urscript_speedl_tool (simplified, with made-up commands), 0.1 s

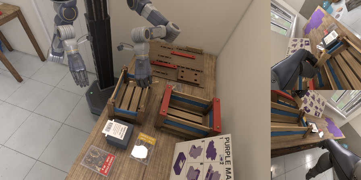R -245 633 581, 0 100 0, 44 0 -90, 96, tips 15 -12 123, 21 106 124, 4 106 125, -13 107 122, -28 104 102. L 73 588 507, 26 97 2, 13 -5 99, 3, tips 15 -37 124, 22 -56 126, 4 -53 125, -13 -51 122, -27 -51 109. Base. Camera 826, 5 78 62, 100 -6 0

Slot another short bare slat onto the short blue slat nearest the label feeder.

right: speedl(in_tool([0.000, 0.000, 0.000, 0.00, 0.00, 0.00]), a=5)
right: rq_move(0)
right: set_thumb([0.000, 0.000, 0.000])
right: set_index([0.000, 0.000, 0.000])
right: set_middle([0.000, 0.000, 0.000])
right: set_ring([0.000, 0.000, 0.000])
right: set_little([0.000, 0.000, 0.000])
left: speedl(in_tool([0.153, -0.218, -0.074, 0.14, -0.02, 0.52]), a=5)
left: rq_move(255)
left: set_thumb([0.000, 0.000, 0.000])
left: set_index([0.000, 0.000, 0.000])
left: set_middle([0.000, 0.000, 0.000])
left: set_ring([0.000, 0.000, 0.000])
left: set_little([0.000, 0.000, 0.000])
set_base([0.000, 0.000, 0.00])
